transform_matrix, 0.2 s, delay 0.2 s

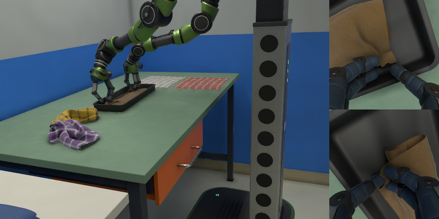R 623 -125 828, 0 0 -100, -97 23 0, 0, tips 0 -7 143, 12 8 145, -12 7 145. L 616 145 841, -12 -1 -99, 39 92 -6, 17, tips 0 18 146, 12 -16 146, -12 -16 147. Base. Camera -269 1350 1204, 41 -87 -28, -91 -42 -5
right matrix: -0.230 -0.973 0.001 0.623 -0.973 0.230 -0.002 -0.125 0.002 -0.001 -1.000 0.828; gripper: 0.000; thumb: 0.000 -0.007 0.143; index: 0.012 0.008 0.145; middle: -0.012 0.007 0.145
left matrix: -0.911 0.393 -0.124 0.616 0.397 0.918 -0.007 0.145 0.111 -0.056 -0.992 0.841; gripper: 0.017; thumb: 0.000 0.018 0.146; index: 0.012 -0.016 0.146; middle: -0.012 -0.016 0.147
base: 0.000 0.000 0.000

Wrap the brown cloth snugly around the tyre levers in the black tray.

right matrix: -0.230 -0.973 0.002 0.622 -0.973 0.230 -0.002 -0.125 0.002 -0.002 -1.000 0.828; thumb: 0.000 0.003 0.139; index: 0.012 0.000 0.142; middle: -0.012 0.000 0.142
left matrix: -0.881 0.464 -0.089 0.612 0.467 0.884 -0.011 0.144 0.073 -0.051 -0.996 0.867; gripper: 0.016; thumb: 0.000 0.017 0.145; index: 0.012 -0.017 0.147
